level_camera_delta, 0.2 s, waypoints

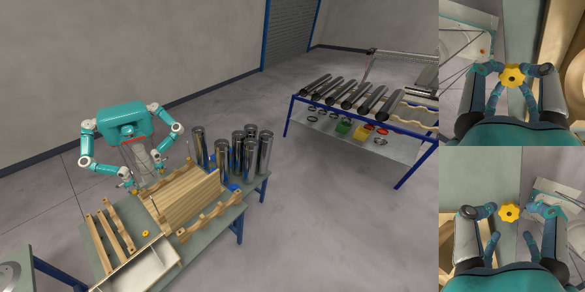R -805 1257 976, 0 100 0, 3 0 100, 66, tips 0 -40 123, 39 0 123, 0 39 123, -40 0 123. L -599 1250 1170, -1 100 0, 100 1 -4, 38, tips 0 25 123, 25 0 122, 0 -27 123, -27 0 123. Base. Camera 1464, -3 64 77, 100 4 0

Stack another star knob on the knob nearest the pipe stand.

R500500500500500500501t500500500i500500500m500500500r500500500 L512499510500495500485t500481491i476500487m500527486r527500486 B500500500
